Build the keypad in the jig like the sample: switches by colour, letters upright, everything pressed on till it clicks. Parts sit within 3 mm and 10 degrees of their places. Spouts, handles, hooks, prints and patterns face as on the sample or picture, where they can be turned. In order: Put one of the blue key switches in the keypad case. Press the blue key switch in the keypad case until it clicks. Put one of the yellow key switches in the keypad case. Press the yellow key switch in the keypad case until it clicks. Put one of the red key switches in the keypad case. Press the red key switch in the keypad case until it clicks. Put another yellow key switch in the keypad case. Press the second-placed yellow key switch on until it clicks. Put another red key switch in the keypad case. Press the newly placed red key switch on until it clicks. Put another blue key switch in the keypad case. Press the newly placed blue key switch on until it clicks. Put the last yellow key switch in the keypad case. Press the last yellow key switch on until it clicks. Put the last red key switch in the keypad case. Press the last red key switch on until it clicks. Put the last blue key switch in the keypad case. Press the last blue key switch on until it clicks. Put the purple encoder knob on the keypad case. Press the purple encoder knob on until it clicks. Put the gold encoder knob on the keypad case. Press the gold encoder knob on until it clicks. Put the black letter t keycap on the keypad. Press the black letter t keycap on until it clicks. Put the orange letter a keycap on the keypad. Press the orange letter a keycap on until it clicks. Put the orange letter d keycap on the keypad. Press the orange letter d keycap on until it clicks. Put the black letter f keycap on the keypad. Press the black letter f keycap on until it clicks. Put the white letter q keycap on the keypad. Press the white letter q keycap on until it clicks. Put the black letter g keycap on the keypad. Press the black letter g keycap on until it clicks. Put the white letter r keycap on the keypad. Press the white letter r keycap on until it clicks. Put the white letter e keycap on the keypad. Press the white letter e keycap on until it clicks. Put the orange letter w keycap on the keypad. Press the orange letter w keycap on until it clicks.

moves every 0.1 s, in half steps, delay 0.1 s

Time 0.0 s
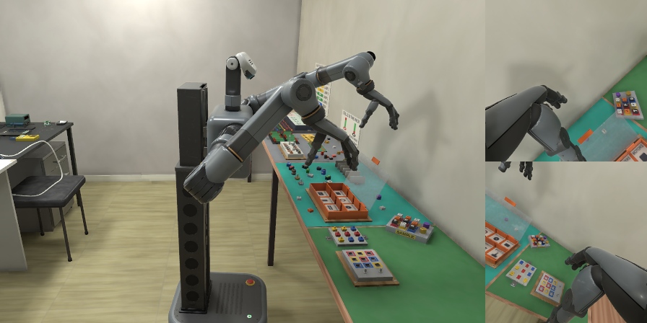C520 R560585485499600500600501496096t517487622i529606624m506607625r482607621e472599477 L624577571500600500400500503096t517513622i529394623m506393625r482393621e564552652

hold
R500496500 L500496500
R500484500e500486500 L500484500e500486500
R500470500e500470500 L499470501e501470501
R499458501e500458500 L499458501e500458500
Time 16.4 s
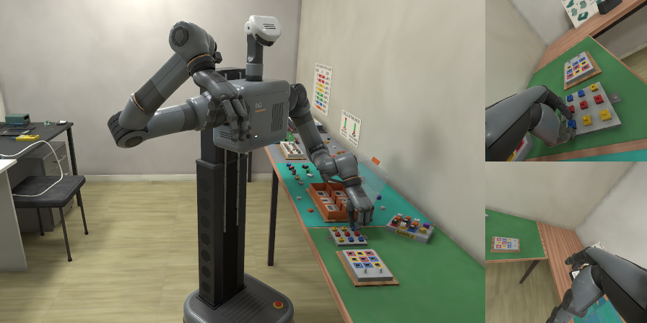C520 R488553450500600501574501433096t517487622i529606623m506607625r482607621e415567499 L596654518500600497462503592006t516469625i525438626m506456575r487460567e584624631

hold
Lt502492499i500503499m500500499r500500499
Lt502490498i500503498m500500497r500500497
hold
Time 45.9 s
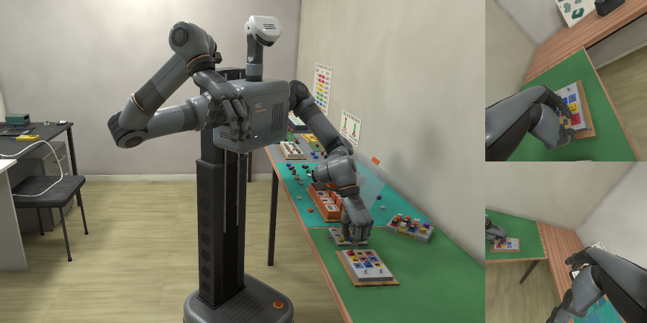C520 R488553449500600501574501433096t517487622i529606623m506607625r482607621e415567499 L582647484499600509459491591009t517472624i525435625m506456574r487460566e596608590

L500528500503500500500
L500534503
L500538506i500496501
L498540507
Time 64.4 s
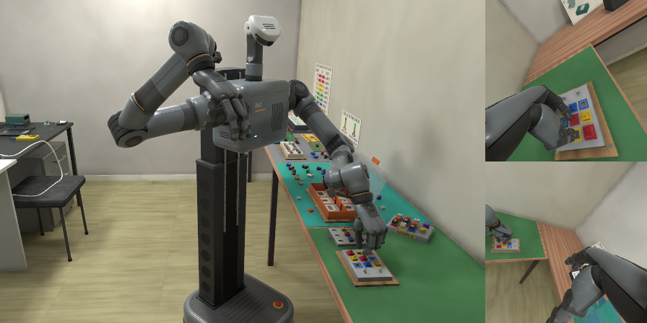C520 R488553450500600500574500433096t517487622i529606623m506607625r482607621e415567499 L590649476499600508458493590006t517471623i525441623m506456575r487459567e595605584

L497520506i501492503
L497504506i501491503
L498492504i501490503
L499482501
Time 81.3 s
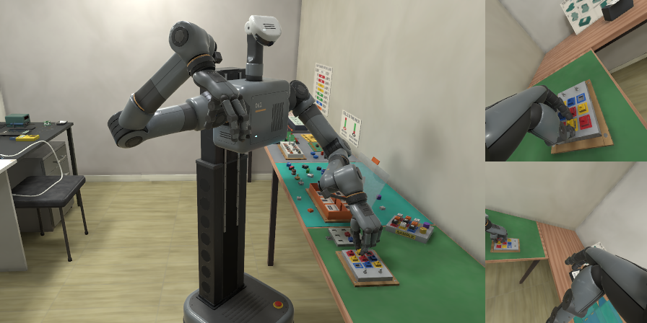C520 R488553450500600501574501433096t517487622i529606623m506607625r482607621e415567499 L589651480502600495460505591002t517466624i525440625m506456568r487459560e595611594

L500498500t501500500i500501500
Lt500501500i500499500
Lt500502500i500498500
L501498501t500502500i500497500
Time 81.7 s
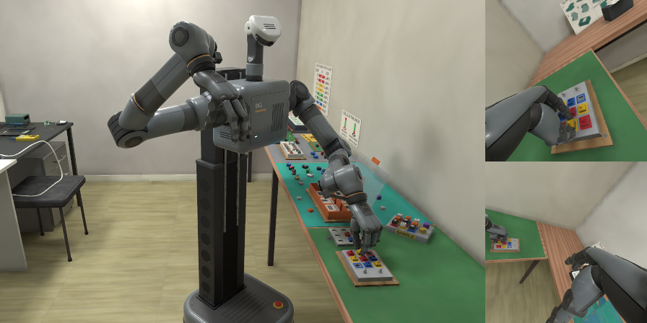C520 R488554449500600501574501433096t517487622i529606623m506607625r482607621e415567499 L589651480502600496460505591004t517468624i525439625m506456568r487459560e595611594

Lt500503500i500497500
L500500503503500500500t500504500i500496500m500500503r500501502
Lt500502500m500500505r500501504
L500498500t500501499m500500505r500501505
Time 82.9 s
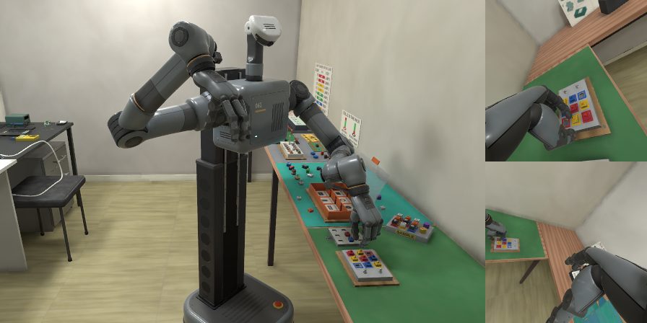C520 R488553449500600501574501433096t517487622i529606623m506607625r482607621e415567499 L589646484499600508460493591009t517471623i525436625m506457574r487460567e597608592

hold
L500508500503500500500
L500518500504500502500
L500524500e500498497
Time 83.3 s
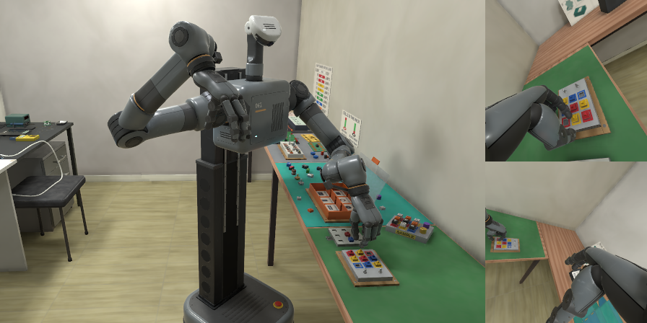C520 R488553449500600501574501433096t517487622i529606623m506607625r482607621e415567499 L589646484500600509460491591008t517471623i525436625m506457574r487460567e597608591

L500526500
L500532503
L498536504504500502500
L498536507i500495501
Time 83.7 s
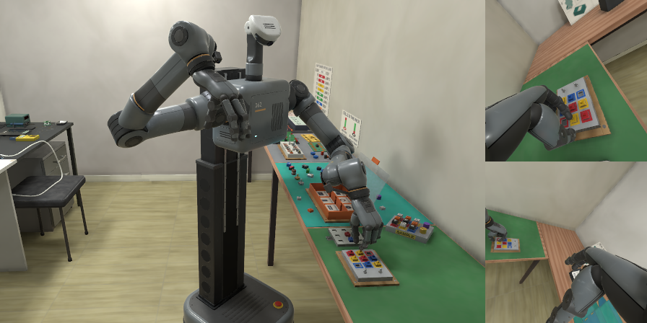C520 R488553450500600500574500433096t517487622i529606623m506607625r482607621e415567499 L589648483499600508460492591006t517471623i525440624m506457574r487460567e597607591

L497534508i501494502
L497520508i501492503
L497504508
L498492507i501492503
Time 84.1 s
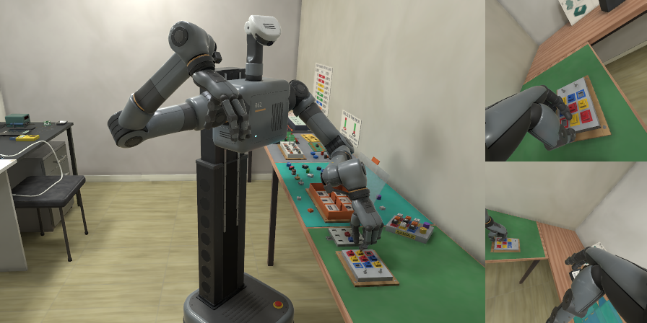C520 R488553450500600501574500433096t517487622i529606623m506607625r482607621e415567499 L589648483499600509460492591007t517471623i525438624m506457574r487460567e597607591

L500484503i501493502
L500484500i500497501
Li500503499
Li500505499
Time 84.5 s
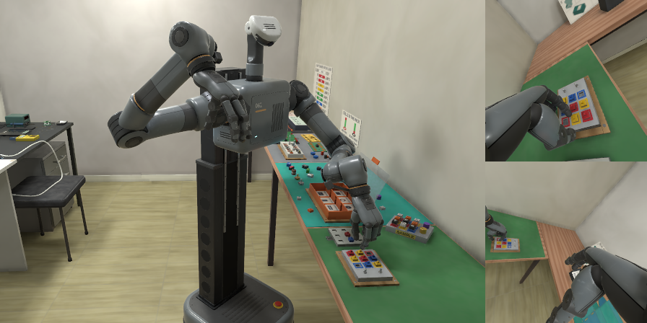C520 R488554449500600501574501433096t517487622i529606623m506607625r482607621e415567499 L589646484499599510460490591010t517471623i525431626m506457574r487460567e597607591

hold
hold
hold
L500498508
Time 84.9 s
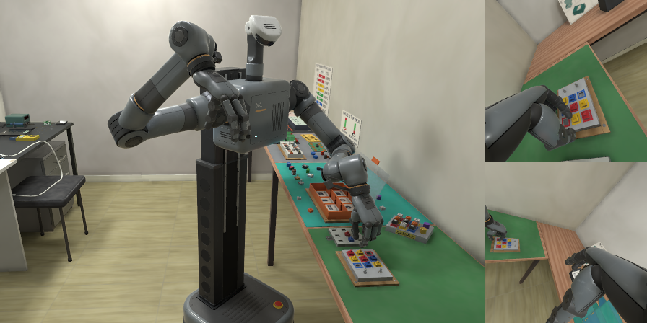C520 R488553449500600501574501433096t517487622i529606623m506607625r482607621e415567499 L589646484499599511460490591008t517471623i525436625m506457574r487460567e597607590

L499496520497502500500
L501496543494502500500
L501498564493502498500
L499504579492500500500
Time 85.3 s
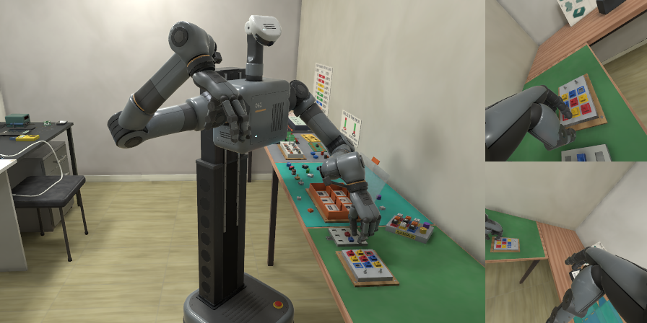C520 R488554449500600501574501433096t517487622i529606623m506607625r482607621e415567499 L589645493500600507461493592008t517471623i525436625m506457574r487460567e600610600

L498510583492502500500
L498516572493502498500e508512582
L499518552494502500500e504506564
L500522533497500500500e497504541
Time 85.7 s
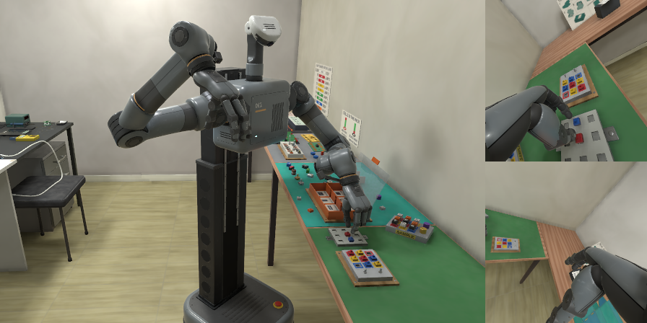C520 R488553450500600501574501433096t517487622i529606623m506607625r482607621e415567499 L588648508500600501462499593008t517471623i525436625m506457574r487460567e601613618

L501524516e495504521
L500524506500500500500
L499524501
L499518499
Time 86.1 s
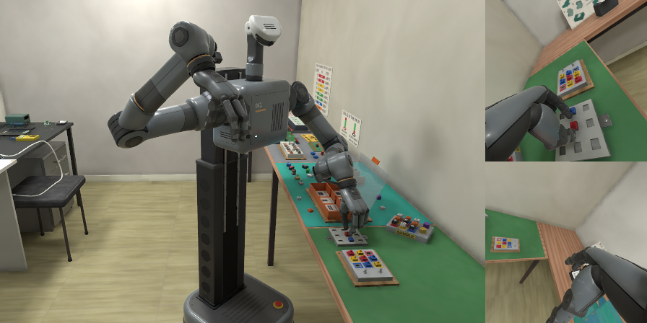C520 R488553449500600501574501433096t517487622i529606623m506607625r482607621e415567499 L588653510500600500462500592008t517471623i525436625m506457574r487460567e600614621

L501510499
L500506500
Li500498500
L500502500
hold
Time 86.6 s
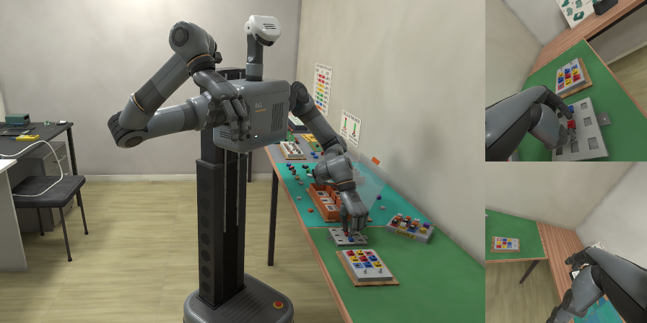C520 R488553450500600501574501433096t517487622i529606623m506607625r482607621e415567499 L588654510500600500462500592007t517471623i525437625m506457574r487460567e599614621

Li500497500
Lt500501500
Lt500498500i500501500
Lt500496500i500502500
hold
Lt500495500i500503500
Lt500495500i500503501
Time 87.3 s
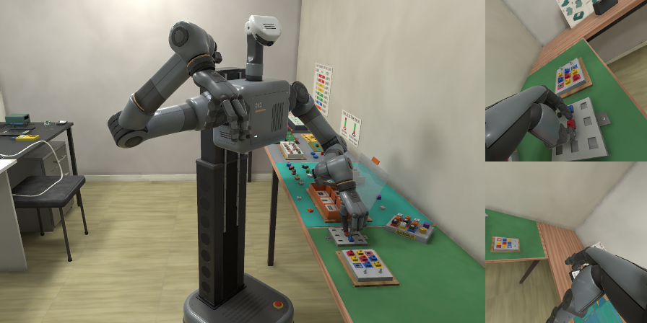C520 R488553450500600501574501433096t517487622i529606623m506607625r482607621e415567499 L588654510500600500462500592004t517469624i525439624m506457574r487460567e599614621

Lt501500500
Lt501497499i500501499
Lt501494498i500503498m500500498r500500498
Lm500500497r500500497
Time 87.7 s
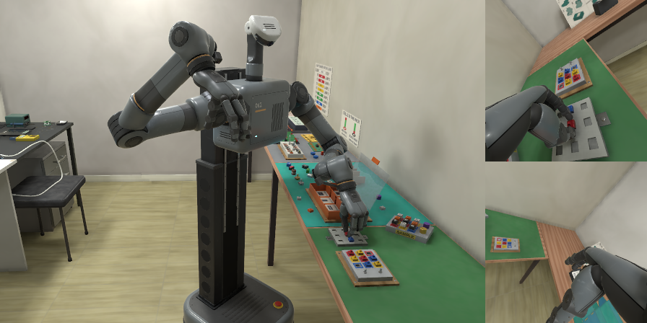C520 R488553449500600501574501433096t517487622i529606623m506607625r482607621e415567499 L588654510500600500462500592003t517468624i525440625m506457574r487460567e599614621

Li500504499m500500497
L501500499m500500497r500500497
L501494499m500500497r500500497
L501484499
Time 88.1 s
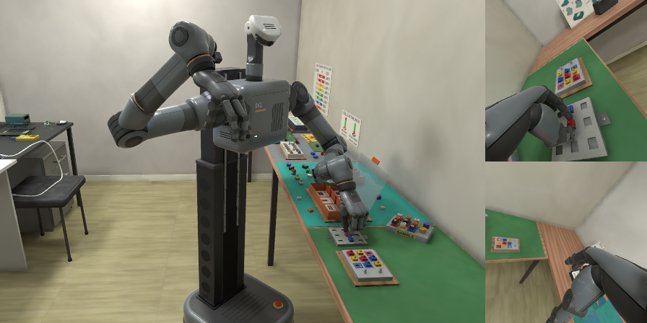C520 R488553449500600501574501433096t517487622i529606623m506607625r482607621e415567499 L588654510500600500462500592002t517467623i525440625m506457570r487459563e599614621

L502468496r500499498
L505460487
L509466465499500501500
L515474443497498500500
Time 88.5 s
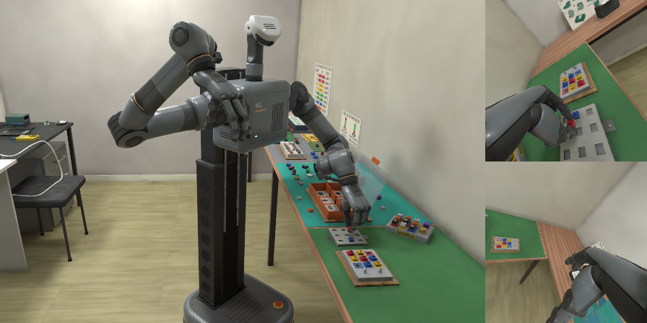C520 R488553450500600501574501433096t517487622i529606623m506607625r482607621e415567499 L589648508500600500462500592002t516467623i525440625m506457569r487459561e600613619

L523484422497498500500
L527494411496498498500
L525500415494496500500
L521504429
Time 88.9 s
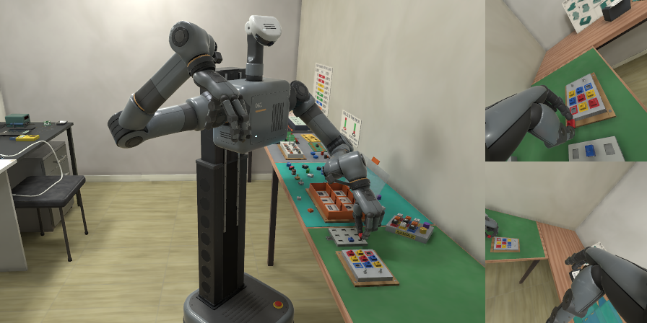C520 R488554449500600501574501433096t517487622i529606623m506607625r482607621e415567499 L595645488500600497460502592002t516467623i525440625m506457569r487459560e600610601

L513510452
L508514473
L505516490497500500500
L502512496e501500501
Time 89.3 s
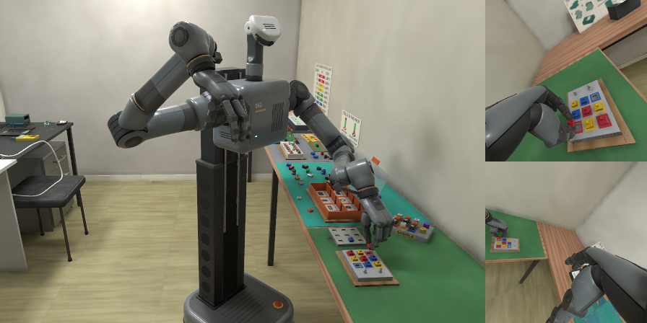C520 R488554449500600501574501433096t517487622i529606623m506607625r482607621e415567499 L597647481500600497460503591002t516467623i525440625m506457569r487459560e598609595

hold
hold
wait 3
L499502501
L499506501
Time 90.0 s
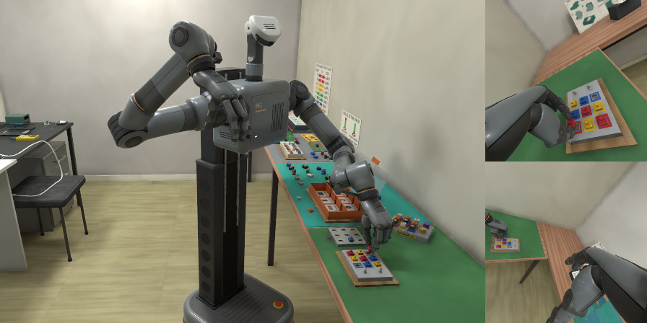C520 R488553449500600501574501433096t517487622i529606623m506607625r482607621e415567499 L597648480500600496460504591002t516467623i525440625m506457569r487459560e598609595

L497512500
L497514500
L499512501
L501508501
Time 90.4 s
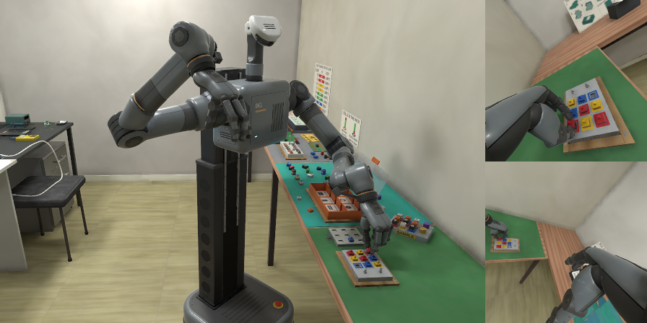C520 R488553449500600501574501433096t517487622i529606623m506607625r482607621e415567499 L596650480500600496460504591002t516467623i525440625m506457569r487459560e598609595

L500504500
hold
hold
Lt501497500i500504499
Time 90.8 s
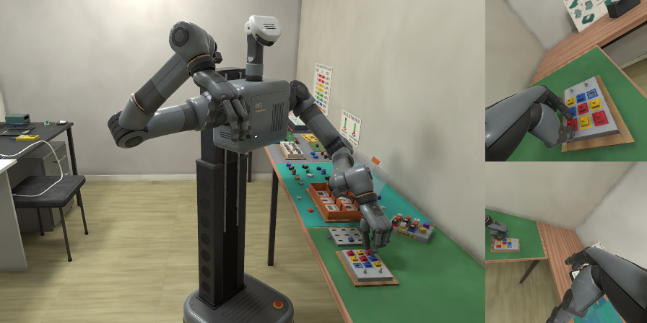C520 R488553449500600501574501433096t517487622i529606623m506607625r482607621e415567499 L596651481500600496460504591002t516467623i525440625m506457569r487459560e597610595

L500498500t500499500i500501500
Lt500501500i500499500
Li500499500
Lt500502500i500498500
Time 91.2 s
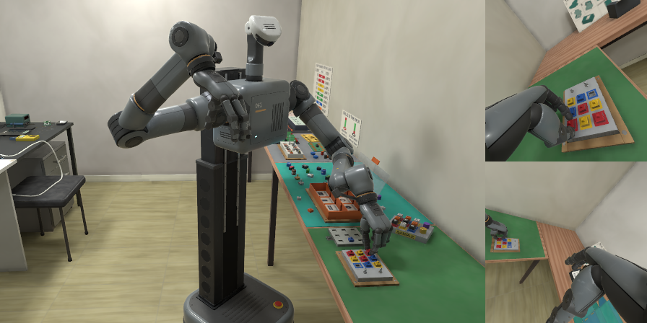C520 R488553449500600501574501433096t517487622i529606623m506607625r482607621e415567499 L596651481500600496460504591003t516468624i525440625m506457569r487459560e597610595

L500500503t500502500i500497500
L500500503503500500500
hold
L500498500503500500500
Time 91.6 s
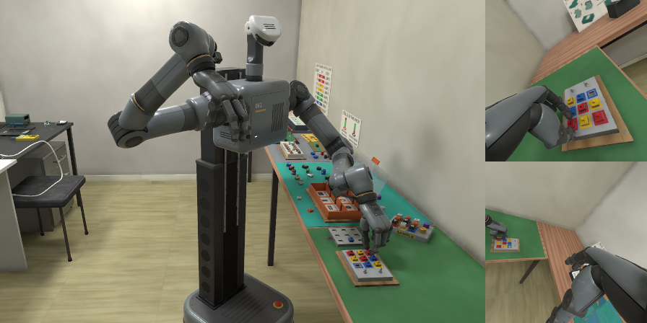C520 R488553449500600501574501433096t517487622i529606623m506607625r482607621e415567499 L596651481500600497460503591006t516470624i525437625m506457569r487459560e598609595

L500492500504500502500
L500478500507500502500m500500501r500500501
L500466503511500500500t501501500m500500503r500501503
L498474513514500501500m500500504r500501504
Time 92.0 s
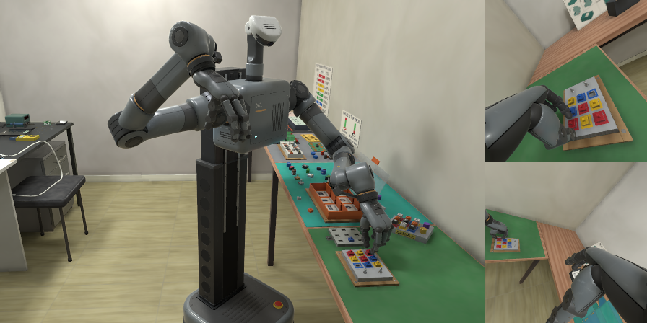C520 R488553449500600501574501433096t517487622i529606623m506607625r482607621e415567499 L596648481499600501460499591007t516470624i525437625m506457569r487459561e599607593

L496490522514500501500m500500504r500501504
L498506518m500500503r500500503
L498516507506500500500r500500502
L499524501
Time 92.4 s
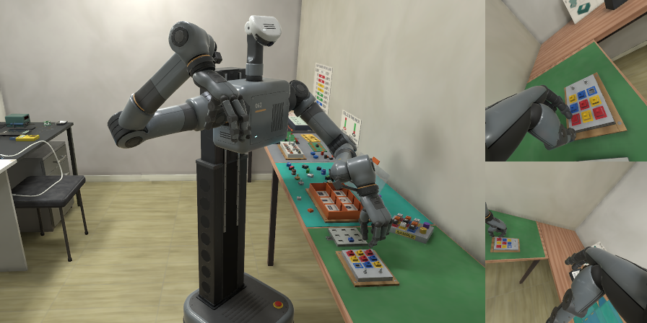C520 R488553449500600501574501433096t517487622i529606623m506607625r482607621e415567499 L596646485499600508459492591008t517471624i525437625m506457574r487460565e599606593

L499524499r500500501
L499530501i500497501
L498534504
L497534506i501495502
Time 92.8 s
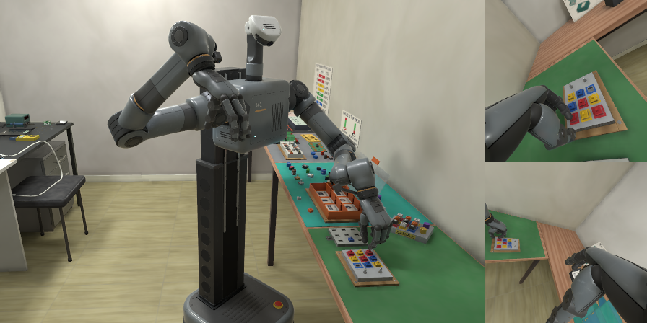C520 R488553450500600501574500433096t517487622i529606623m506607625r482607621e415567499 L596648484500600508459492591006t517471624i525440623m506457574r487460567e599607592

L497532506i501493503
L497518506507500502500i501492503
L498504507i501491503
L498492504i501491503
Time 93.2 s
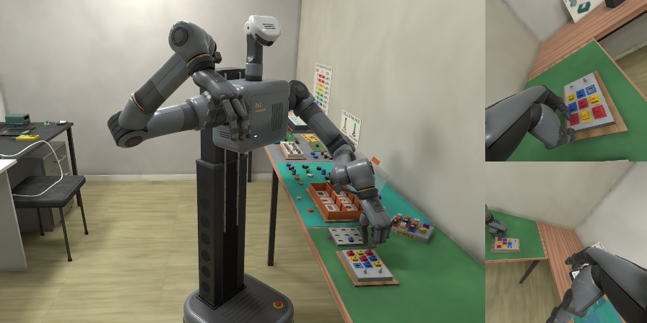C520 R488553450500600501574500433096t517487622i529606623m506607625r482607621e415567499 L596648484499600509459492591006t517471624i525439624m506457574r487460567e599607592

L499482501i501492502e510488496
L500482500
Li500503499
Li500505498
